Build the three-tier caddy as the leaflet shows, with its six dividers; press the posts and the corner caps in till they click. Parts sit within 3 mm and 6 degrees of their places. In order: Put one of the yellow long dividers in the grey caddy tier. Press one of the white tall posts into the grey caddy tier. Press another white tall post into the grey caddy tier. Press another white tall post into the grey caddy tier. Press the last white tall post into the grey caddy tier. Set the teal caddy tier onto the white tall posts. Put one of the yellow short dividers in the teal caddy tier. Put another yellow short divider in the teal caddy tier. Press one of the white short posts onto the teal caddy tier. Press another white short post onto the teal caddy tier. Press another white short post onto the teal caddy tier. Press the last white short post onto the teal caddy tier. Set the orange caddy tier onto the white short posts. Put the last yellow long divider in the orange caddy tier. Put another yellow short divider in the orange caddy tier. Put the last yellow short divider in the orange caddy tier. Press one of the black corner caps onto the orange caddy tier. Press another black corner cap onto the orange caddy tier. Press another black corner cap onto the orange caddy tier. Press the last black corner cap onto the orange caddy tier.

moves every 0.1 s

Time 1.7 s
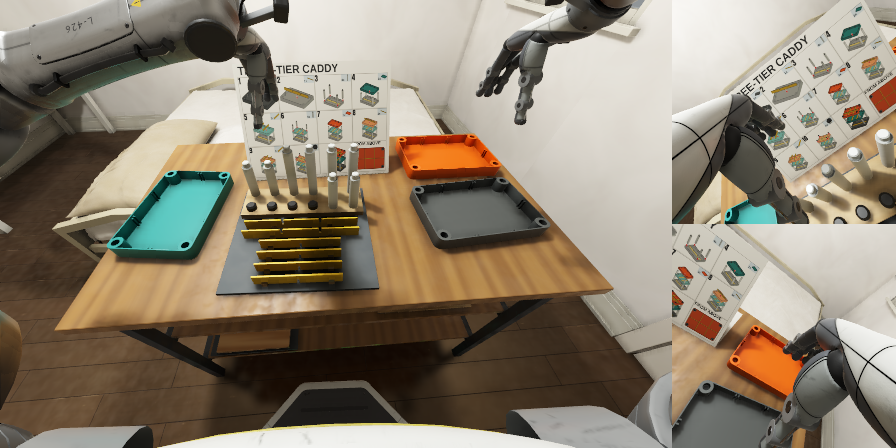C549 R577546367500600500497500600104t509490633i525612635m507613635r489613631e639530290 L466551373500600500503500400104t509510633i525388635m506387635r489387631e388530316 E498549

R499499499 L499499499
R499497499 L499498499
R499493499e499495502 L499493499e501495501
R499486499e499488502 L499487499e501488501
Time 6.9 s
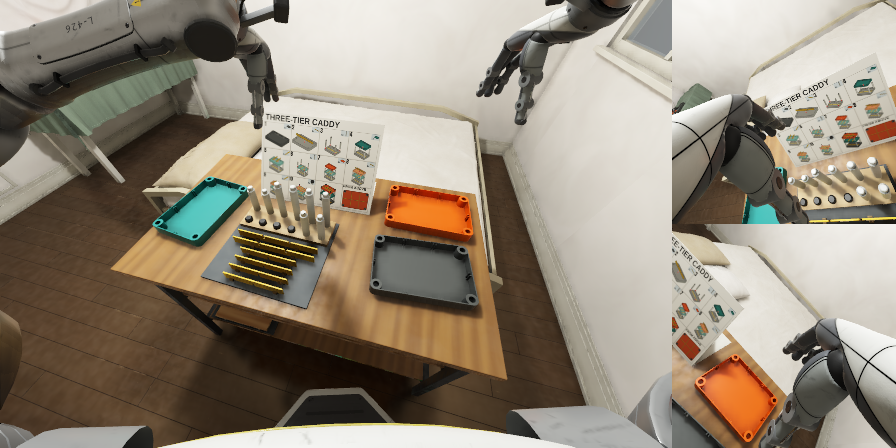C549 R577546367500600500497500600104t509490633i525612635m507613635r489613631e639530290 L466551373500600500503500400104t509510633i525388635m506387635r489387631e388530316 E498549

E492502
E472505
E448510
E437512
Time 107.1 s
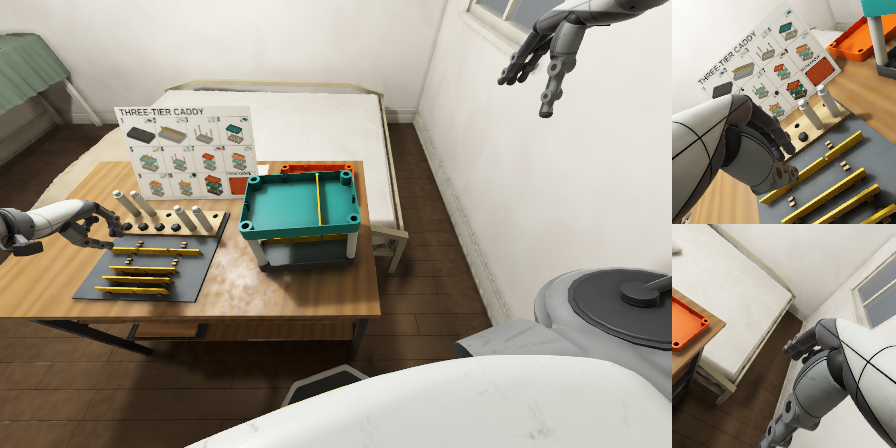C552 R581545359500600500501500600104t509490633i525612635m506613635r489613631e639504268 L370615329501600510493510401013t516464634i525435635m507435635r489457571e347528223 E483552

L488553496500495501500
L497553498
L501545499501500500500
L501533499
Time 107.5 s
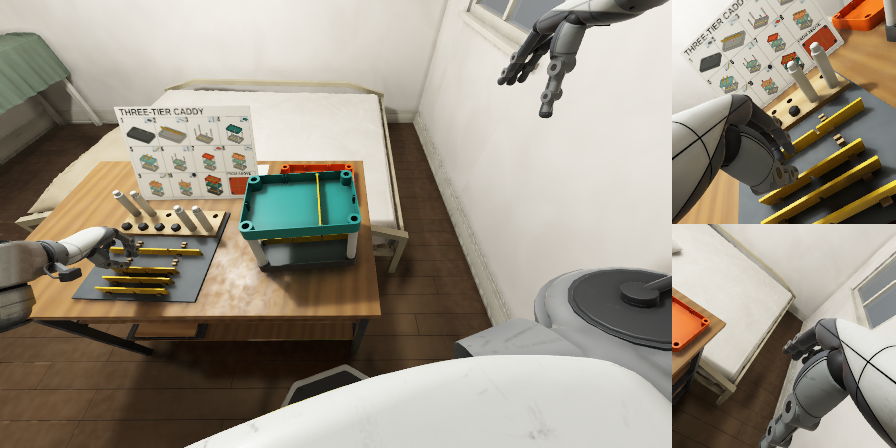C552 R581545359500600500501500600104t509490633i525612635m506613635r489613631e639504268 L367636328500600509497509400013t516464634i525435635m507435635r489457571e345543226 E483552

L500518499
L501506499
hold
hold
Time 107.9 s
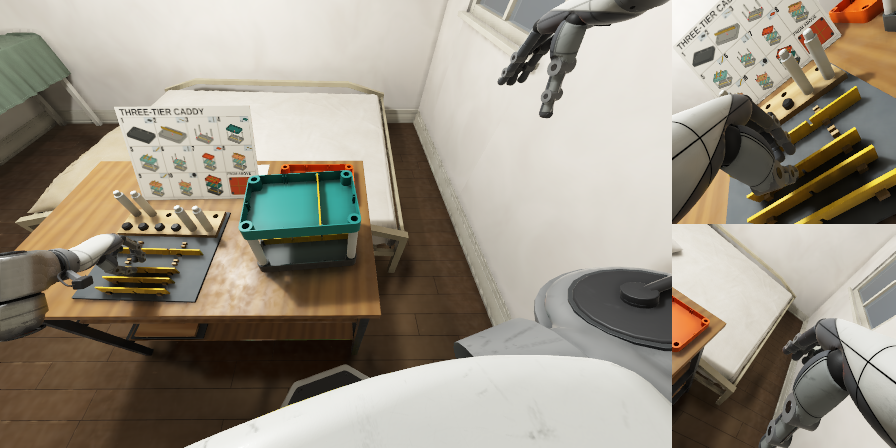C552 R581545358500600500501500600104t509490633i525612635m506613635r489613631e639504268 L367641328500599510497510401013t516464634i525435635m507435635r489457571e345547226 E483552

hold
hold
L501499500
hold
L501499500
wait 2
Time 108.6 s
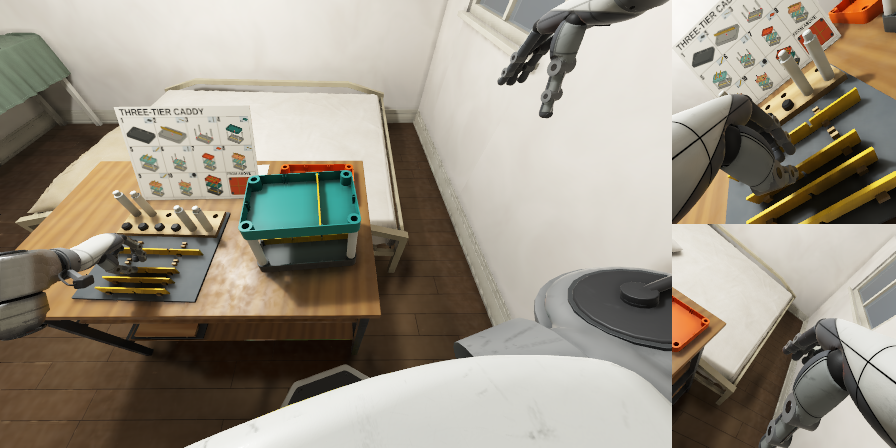C552 R581545359500600500501500600104t509490633i525612635m506613635r489613631e639504268 L367641329500599510497510401013t516464634i525435635m507435635r489457571e345547226 E483552

hold
L501504499
L501510499
L501513499
L500512499
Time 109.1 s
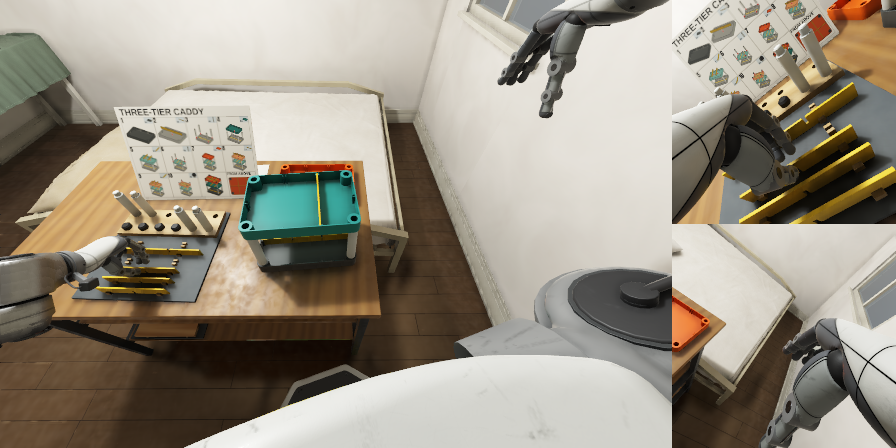C552 R581545359500600500501500600104t509490633i525612635m506613635r489613631e639504268 L368644329500599510496510401013t516464634i525435635m507435635r489457571e345550227 E483552

L500508499
hold
L501499499
hold
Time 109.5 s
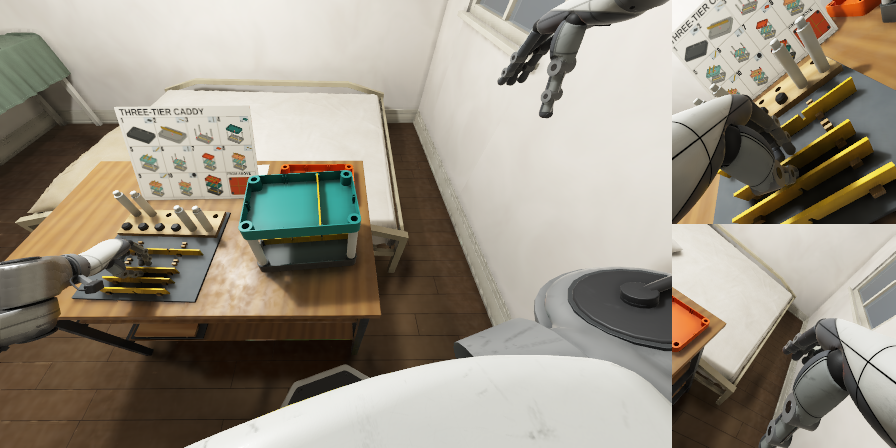C552 R581545359500600500501500600104t509490633i525612635m506613635r489613631e639504268 L368646329500599510497510401013t516464634i525435635m507435635r489457571e345552227 E483552

Lt500499500m500501500
L500501499t501495500i500503500m500504500
L500502499
L500502499t501496500i500504500m500504500
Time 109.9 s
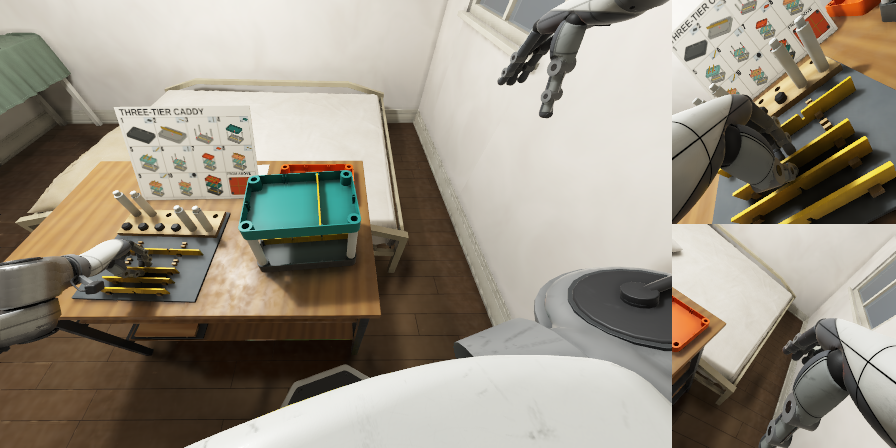C552 R581545359500600500501500600104t509490633i525612635m506613635r489613631e639504268 L368647328500599510497510401006t517460634i525437635m507438635r489457571e345553227 E483552

L500501499t501496500i500504500m500504500
Lt501496500i500504500m500504500
Lt500501500i500504500m500499500
Lm500499500
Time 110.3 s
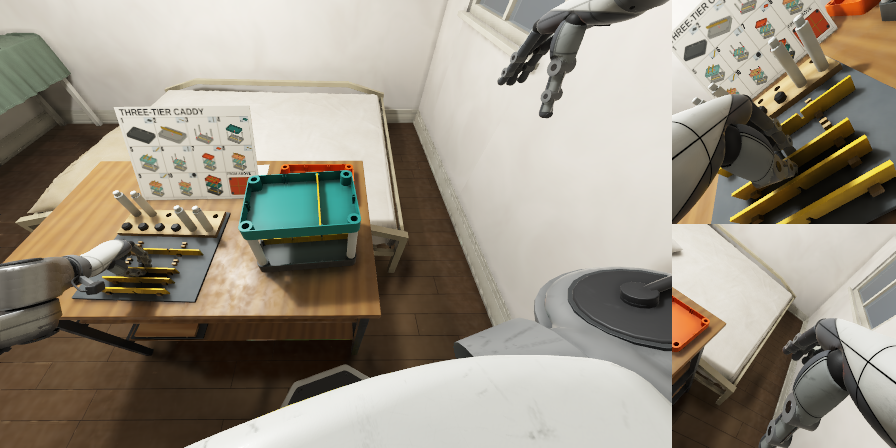C552 R581545359500600500501500600104t509490633i525612635m506613635r489613631e639504268 L368647329500599510497510401002t517458635i526440635m507440636r489457571e345553227 E483552

Lt501491497i499502499m500505498r500499499
Lt502481493i498506497m499509496r500500497
Lt503475490i498509496m499511495r500500497
Lt504478491r500504499
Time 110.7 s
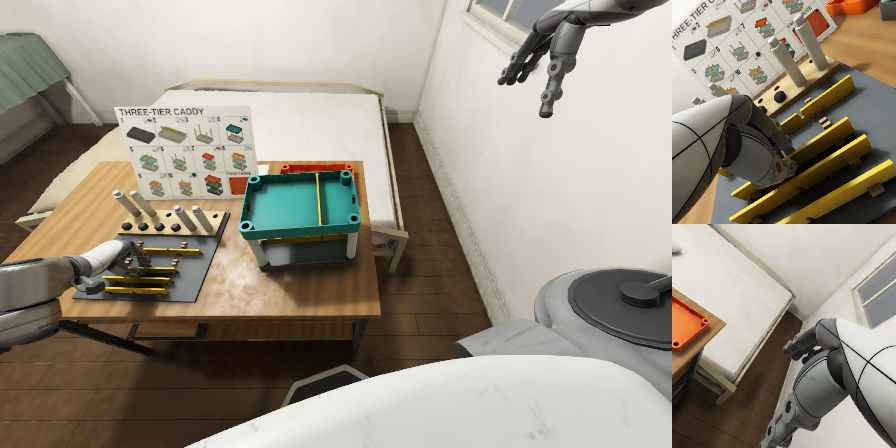C552 R581545359500600500501500600104t509490633i525612635m506613635r489613631e639504268 L368647328500599510497510401000t517456634i525441635m506441635r489457569e345553227 E483552

Lr500504499
Lr500503500
Lr500502501
Lr500502502
hold
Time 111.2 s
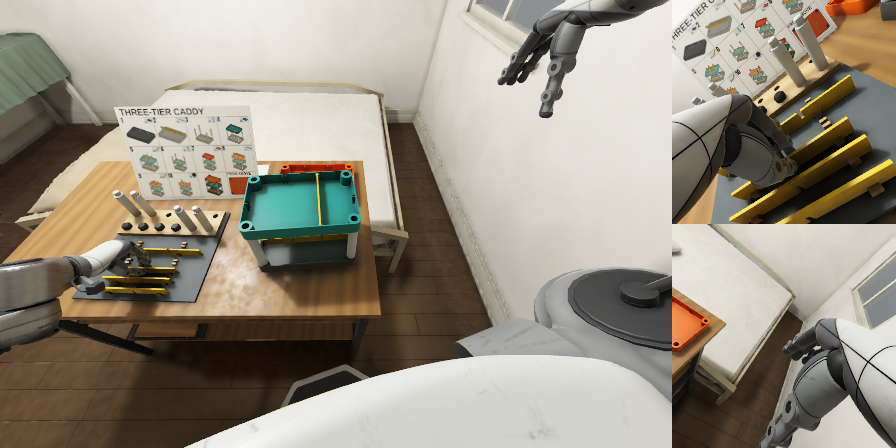C552 R581545359500600500501500600104t509490633i525612635m506613635r489613631e639504268 L368647328500599510496510401000t517456634i525441635m507441635r489463570e345553227 E483552

hold
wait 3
Re500501503 L500488499e500487503
L500474499500501500500
L501460500500505500500
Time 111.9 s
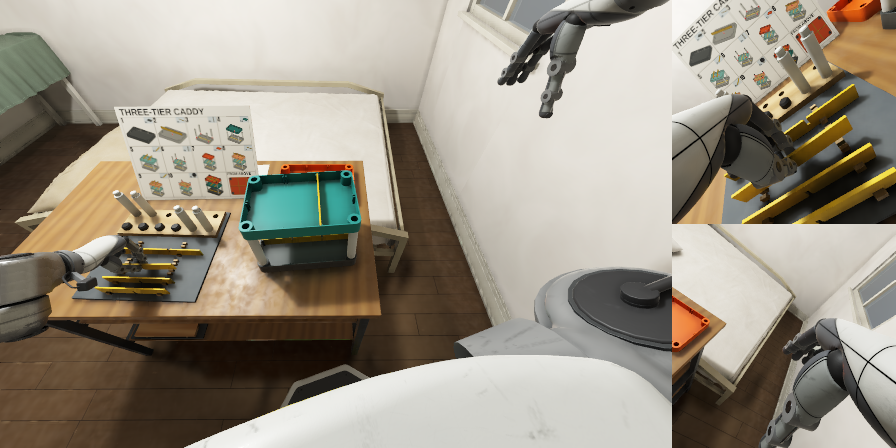C552 R581545358500600500501500600104t509490633i525612635m506613635r489613631e639504268 L368641328500599510495510401000t517456634i525441635m507442635r489463570e345548227 E483552

L503454500500509500500
L508448501500512500500
L513447502499514499500
L522450505499516500500e510448511
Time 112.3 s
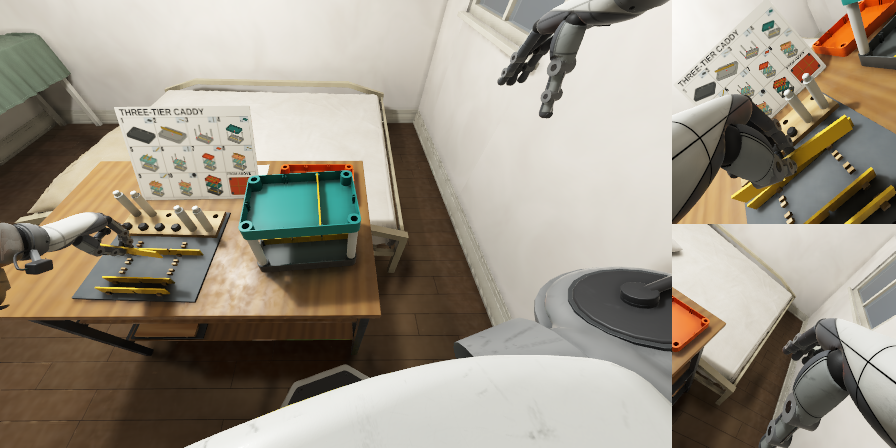C552 R581545359500600500501500600104t509490633i525612635m506613635r489613631e639504268 L371620330503599510478510403000t517456634i525441635m507442635r489463570e347529227 E483552

L530453508499516500500e511455514
L538458509499517500500e512462519
L542462510499517500500e511469520
L545465511499517501500e509479521
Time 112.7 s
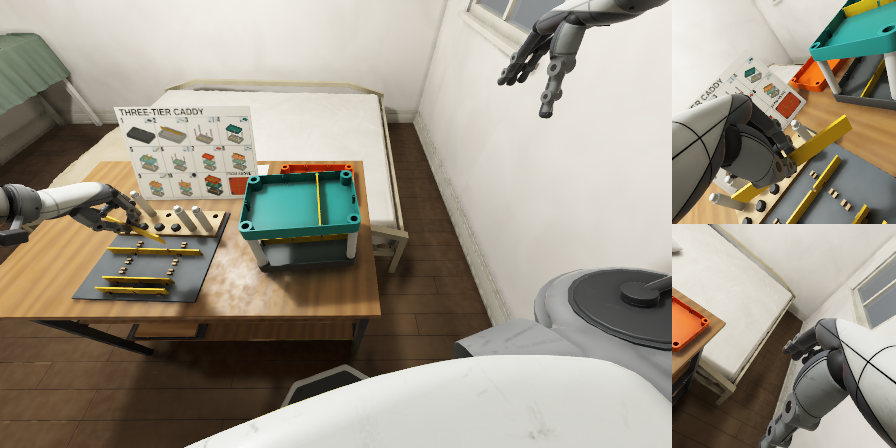C552 R581545359500600500501500600104t509490633i525612635m506613635r489613631e639504268 L386604334505599509456511411000t517456634i525441635m507442635r489463570e351514232 E483552

L547467512499518501500e507487522
L549469512499519500500e508489526
L550471512499519500500e509490529
L551473512500519500500e510492533
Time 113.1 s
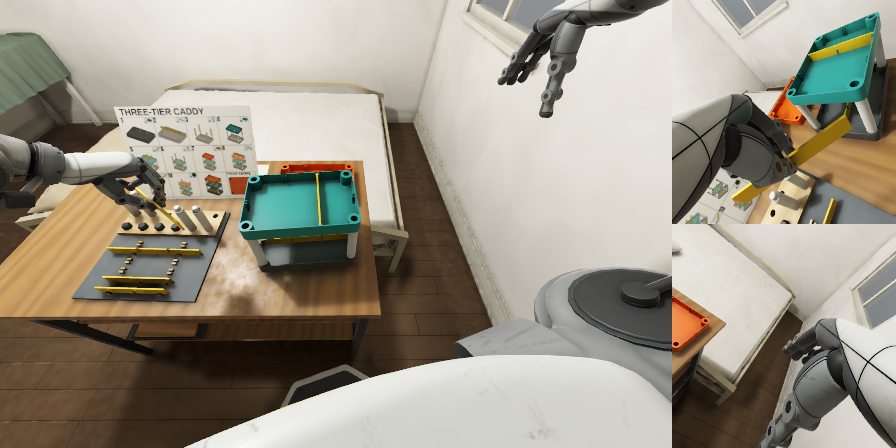C552 R581545358500600500501500600104t509490633i525612635m506613635r489613631e639504268 L406591339506600508434509425000t517456634i525441635m507442635r489463570e354509241 E483552

L551477513500519500500e511495536
L552481513500519499500e512499539
L552485513499519499500e514502541
L551488513500519500500e516505544
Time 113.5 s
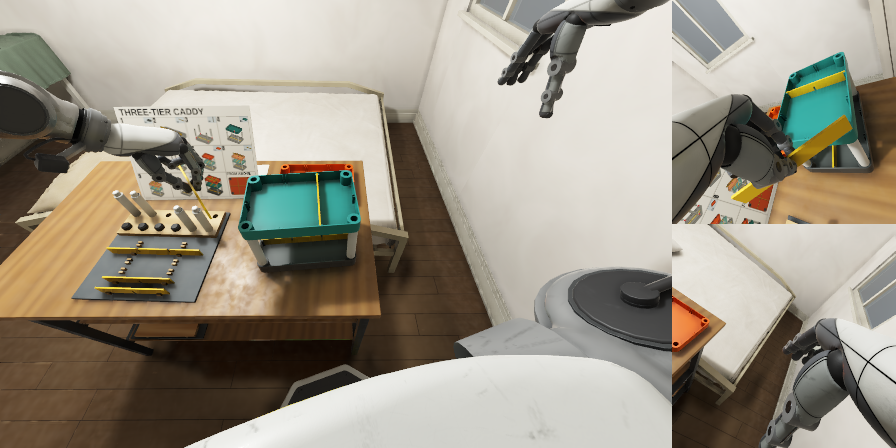C552 R581545358500600500501500600104t509490633i525612635m506613635r489613631e639504268 L427584344508600505416509446000t517456634i525441635m507442635r489463570e359507256 E483552

L551491513500519500500e518508545
L551495513500519499500e520511546
L551499512500519499500e523514547
L550504512500519499500e526515547
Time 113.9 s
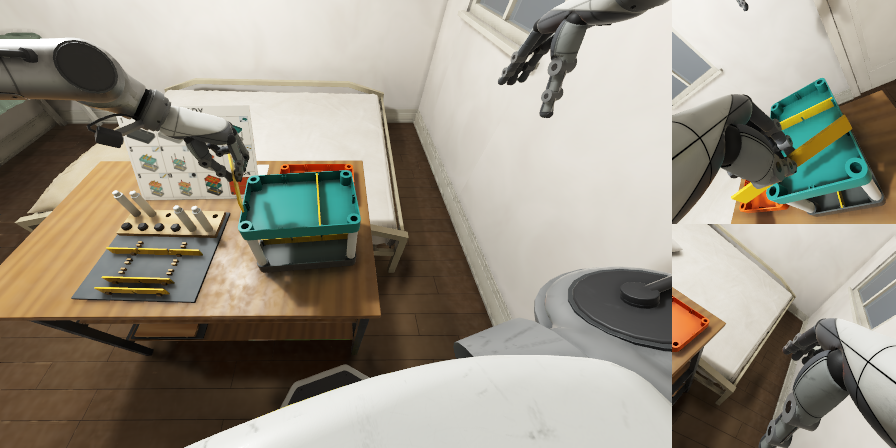C552 R581545358500600500501500600104t509490633i525612635m506613635r489613631e639504268 L449583350509600503405509471000t517456634i525441635m507442635r489463570e367511274 E483552

L548511512500518499500
L543520511501516499500
L535527508501513500500
L522528504501509500500
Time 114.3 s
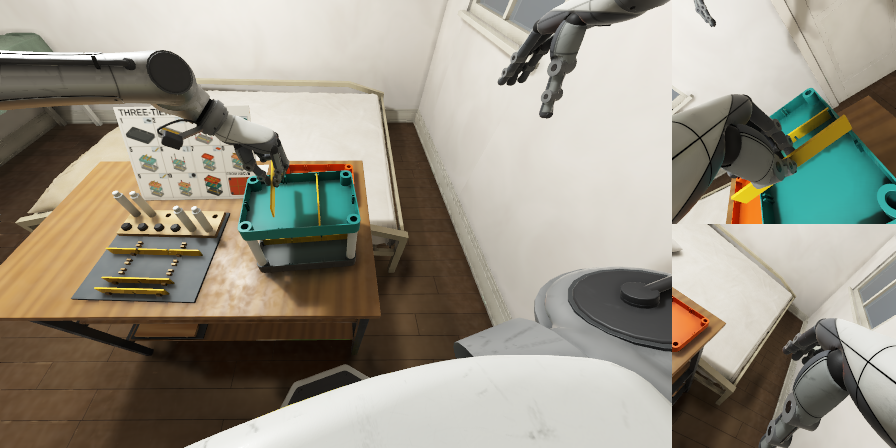C552 R581545358500600500501500600104t509490633i525612635m506613635r489613631e639504267 L465592354509600501401509492000t517456634i525441635m507442635r489463570e378520291 E483552

L510525501e509518514
L502516499e504509506
Le502504503
L499499498500500500500
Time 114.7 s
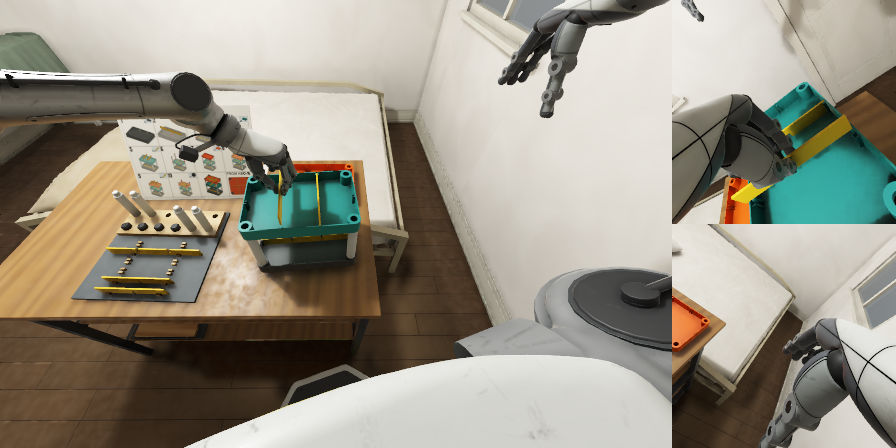C552 R581545358500600500501500600104t509490633i525612635m506613635r489613631e639504267 L467598355509600501401509494000t517456634i525441635m507442635r489463570e380524294 E483552

hold
L499499499
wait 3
L498499498
hold
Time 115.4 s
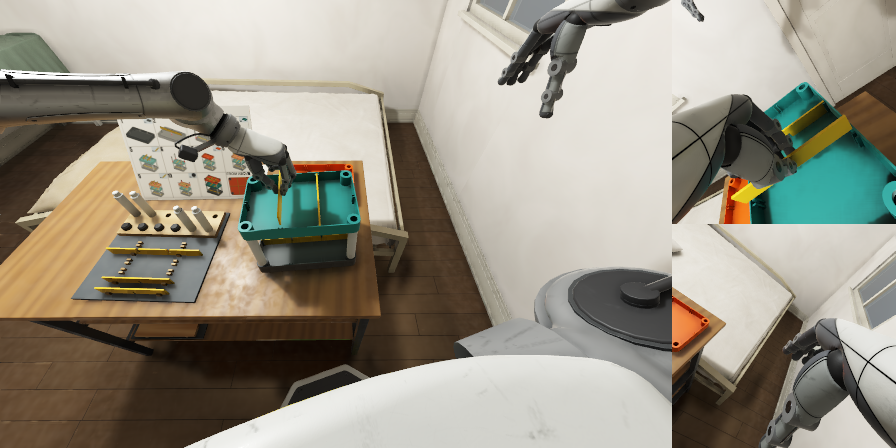C552 R581545358500600500501500600104t509490633i525612635m506613635r489613631e639504267 L467598355509600501401509494000t517456634i525441635m507442635r489463570e380524294 E483552

hold
hold
L501501498500502500500
L503504498501503500500
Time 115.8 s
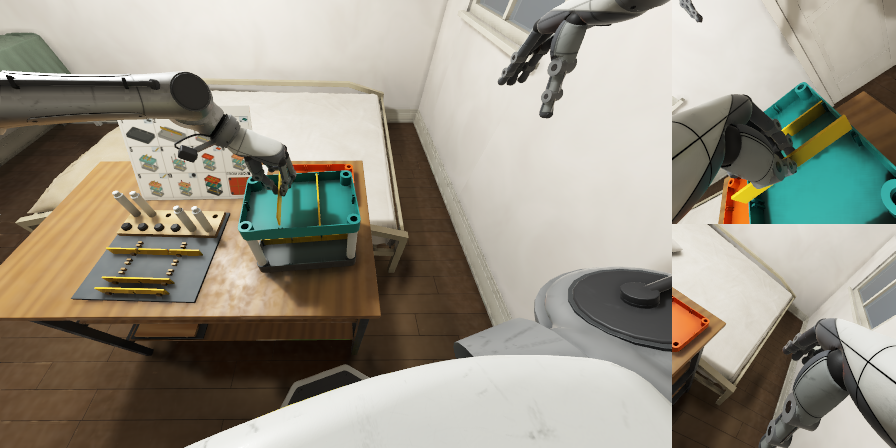C552 R581545358500600500501500600104t509490633i525612635m506613635r489613631e639504268 L467598354509600501401509496000t517456634i525441635m507442635r489463570e380525294 E483552

L502506498
L500507499
L498506498
L497504498
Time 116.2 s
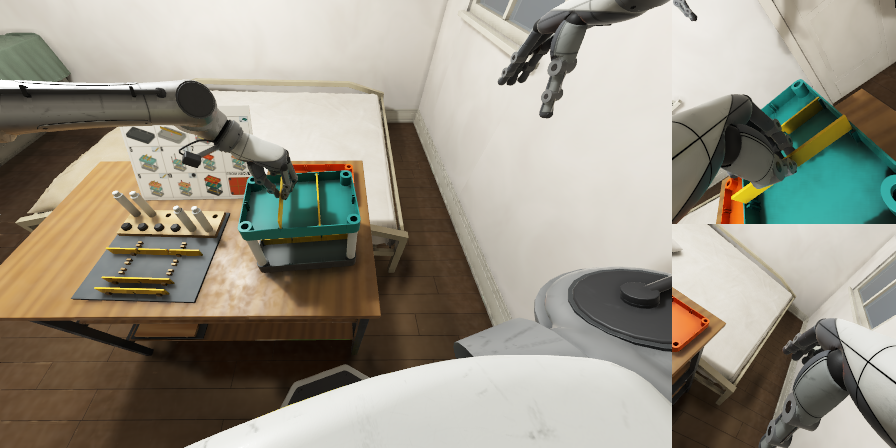C552 R581545358500600500501500600104t509490633i525612635m506613635r489613631e639504267 L467601354509600501400509497000t517456634i525441635m507442635r489463570e380527295 E483552

L497501498
L497501499
L500501499
L502501499
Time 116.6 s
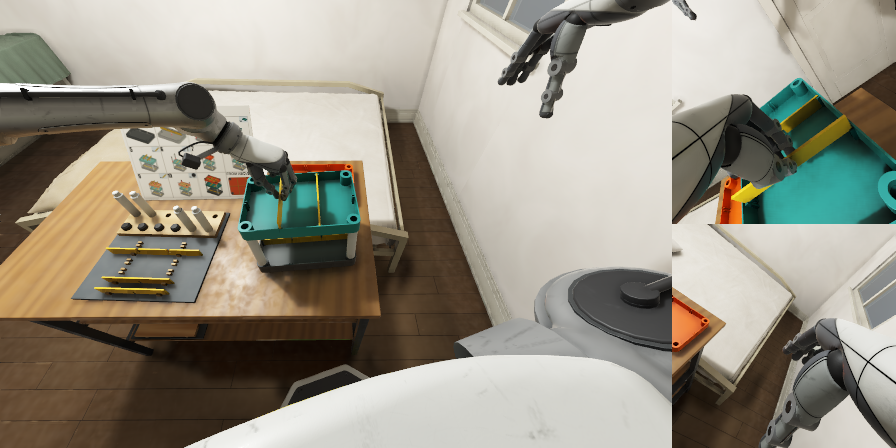C552 R581545358500600500501500600104t509490633i525612635m506613635r489613631e639504268 L467602354509600501400509497000t517456634i525441635m507442635r489463570e380527295 E483552

hold
L499500498e502500502
L498500498e502500502
L499501499e502501502
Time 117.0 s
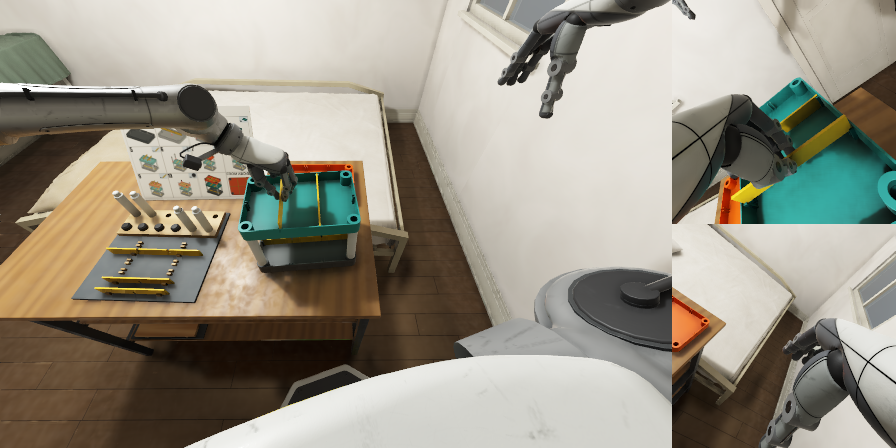C552 R581545358500600500501500600104t509490633i525612635m506613635r489613631e639504268 L467602354509600501400509497000t517456634i525441635m507442635r489463570e380527295 E483552

hold
hold
L499499498
hold
L499500498
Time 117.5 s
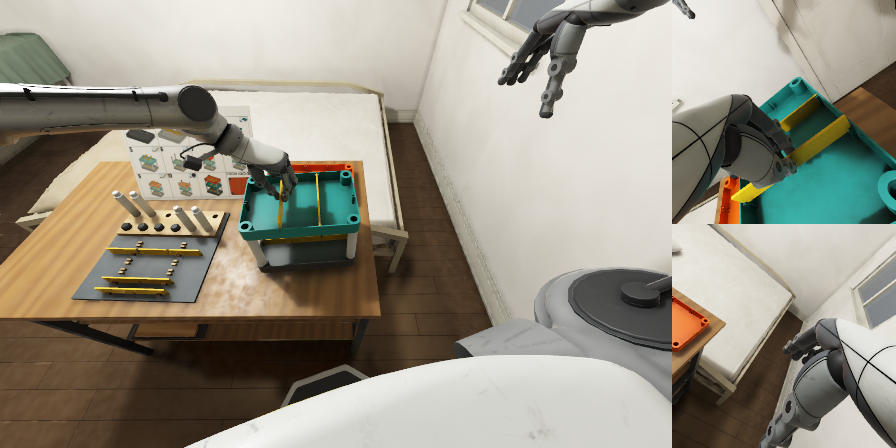C552 R581545358500600500501500600104t509490633i525612635m506613635r489613631e639504267 L467602354509600501400509497000t517456634i525441635m507442635r489463570e380527295 E483552

L500504499
L500509499
L499512499
L499511499500500500500
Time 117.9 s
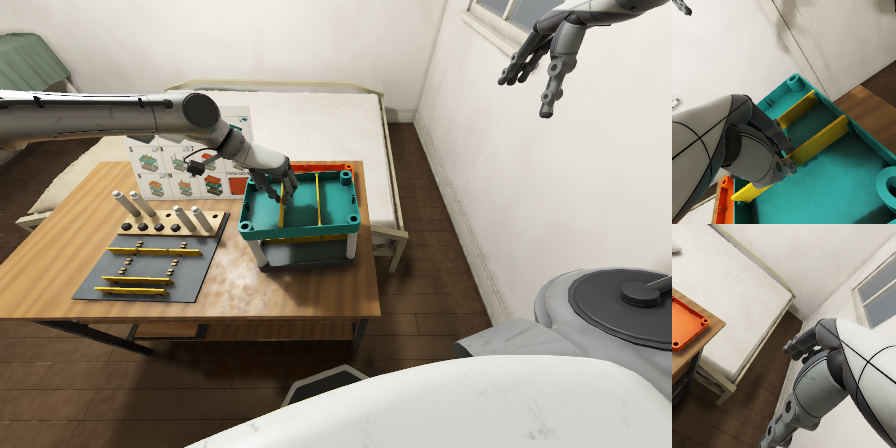C552 R581545358500600500501500600104t509490633i525612635m506613635r489613631e639504267 L467606354509600501400509497000t517456634i525441635m507442635r489463570e381529296 E483552

L499506498
hold
hold
L499500499t502489496i499505498m500505497r500501501
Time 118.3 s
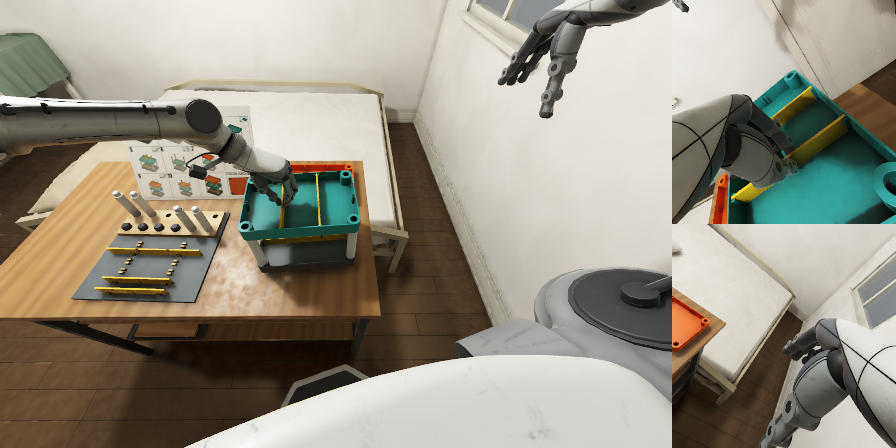C552 R581545358500600500501500600104t509490633i525612635m506613635r489613631e639504268 L467608354509600501400509497000t517456634i525440635m507441635r489463571e381530296 E483552

Lt500499500i500501500m500501500r500499500
Lt500501500i500499500m500499500r500500499
Lr500500499
Lt500501500i500499500m500499500
Li500499500m500499500
Lt499505500i500495500m500495500r500499501
Lt498510500i500492500m500491500r500497501
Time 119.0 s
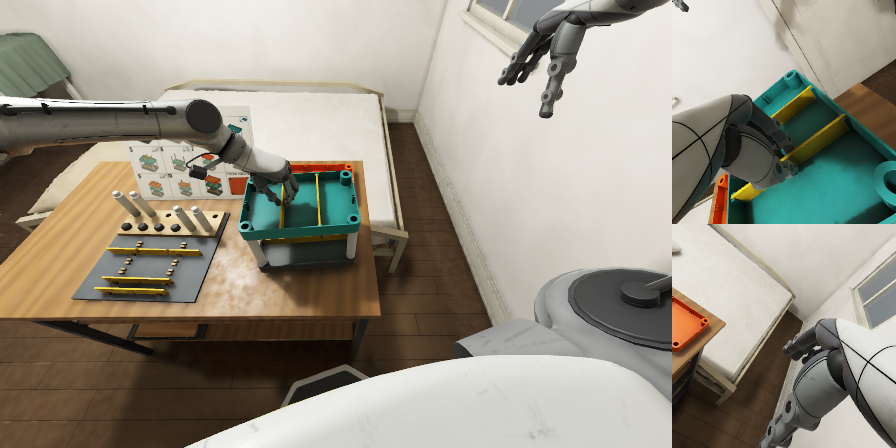C552 R581545358500600500501500600104t509490633i525612635m506613635r489613631e639504268 L466608354509600501400509497005t517459634i526437635m507438635r489463570e381530296 E483552

Lt498512500i500489500m500489500r500496501
Lt498511500i500489500m500489500r500496501
Lt499507500i500493500r500497501
Li500497500
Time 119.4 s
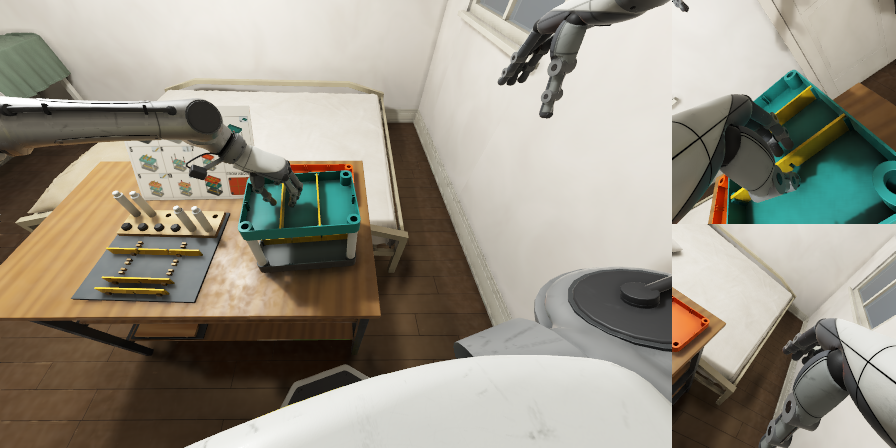C552 R581545358500600500501500600104t509490633i525612635m506613635r489613631e639504267 L467608354509600501400509497031t515473634i526425635m507425635r489458571e381530296 E483552

hold
hold
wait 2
L500492499
L500478499e501488498
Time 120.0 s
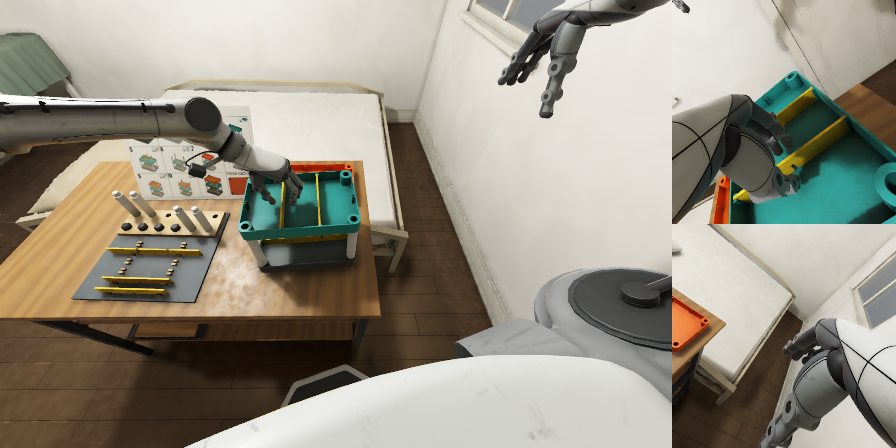C552 R581545358500600500501500600104t509490633i525612635m506613635r489613631e639504267 L467606354509600501400509497033t515474634i526424635m507424635r489457571e381530296 E483552

L493469499500497500500e497481493
L481467500500492501500e491478486
L467477502499487501500e485481480
L456491504499484502500
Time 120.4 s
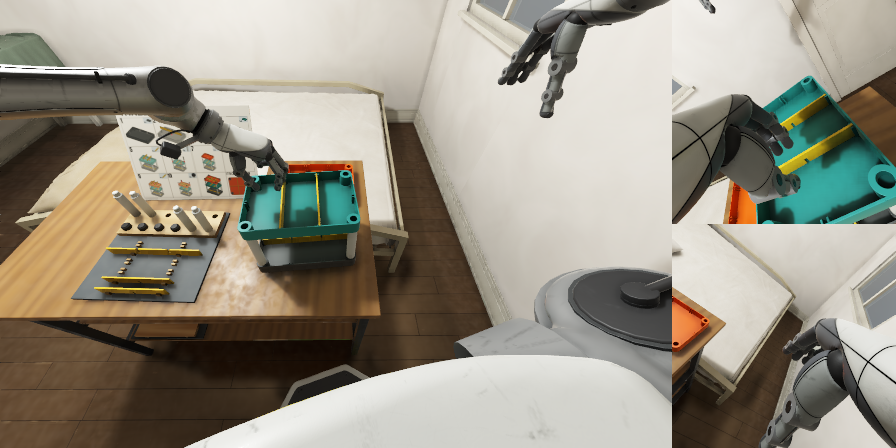C552 R581545358500600500501500600104t509490633i525612635m506613635r489613631e638504268 L457595356508600502402508484033t515474634i526424635m507424635r489457571e377521290 E483552

L450502506499482502500
L448507506500482502500
L447508506500482502500e484495479
L447508505499482502500e487494481
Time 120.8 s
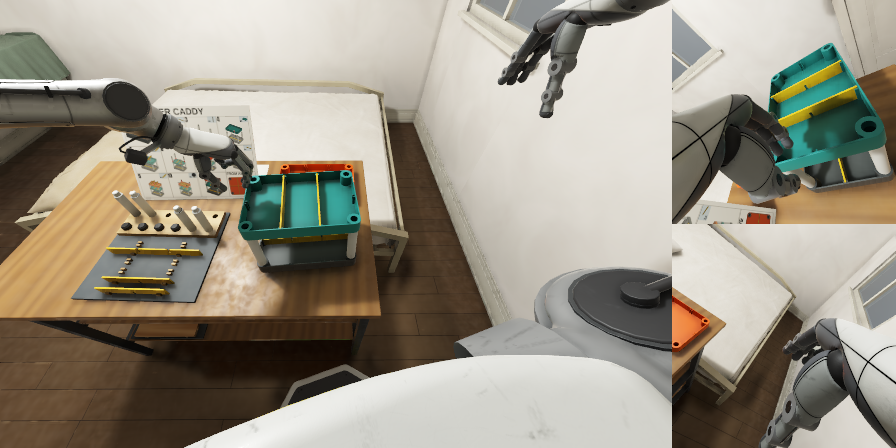C552 R581545358500600500501500600104t509490633i525612635m506613635r489613631e639504268 L436598359505600502409505459033t515474634i526424635m507424635r489457571e369518280 E483552

L448508506499482502500e489495483
L448509506499482502500e490498484
L448510506499483502500e492499487
L449514506499483502500
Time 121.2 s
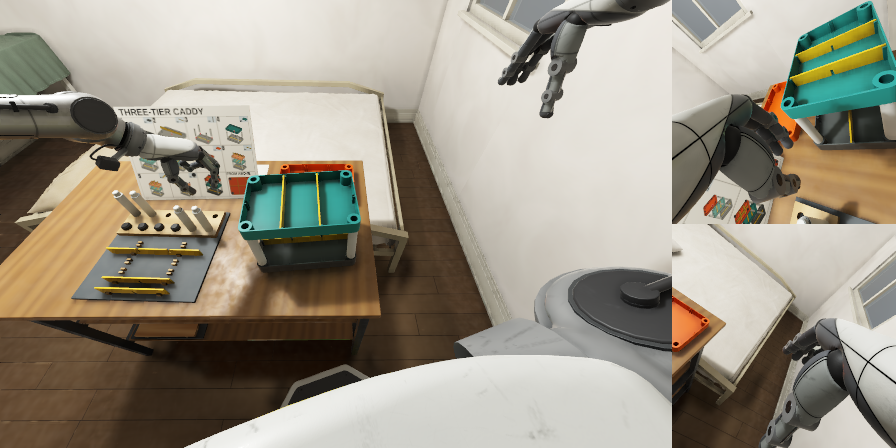C552 R581545358500600500501500600104t509490633i525612635m506613635r489613631e639504268 L415602362502600501422502437033t515474634i526424635m507424635r489457571e364517273 E483552

L455521505500484502500
L464531504500488502500
L476533502500492501500
L488529500500496501500e502511509
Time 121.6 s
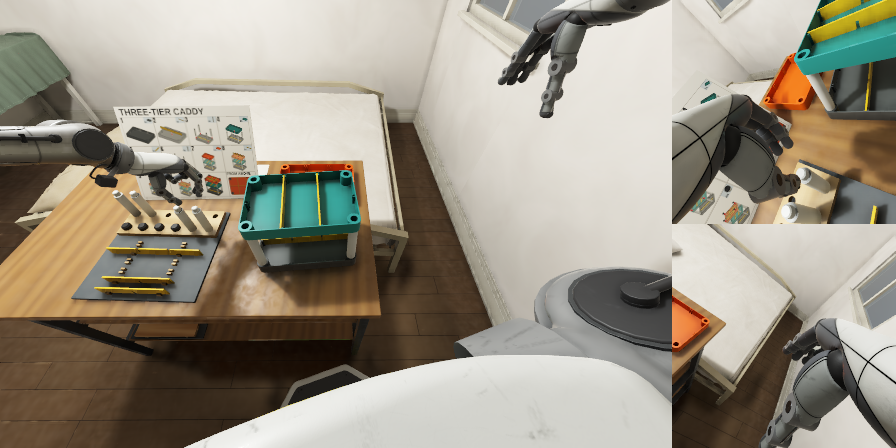C552 R581545358500600500501500600104t509490633i525612635m506613635r489613631e639504268 L401614363501600500433501426033t515474634i526424635m507424635r489457571e362521272 E483552

L497518499
L500507499
hold
hold
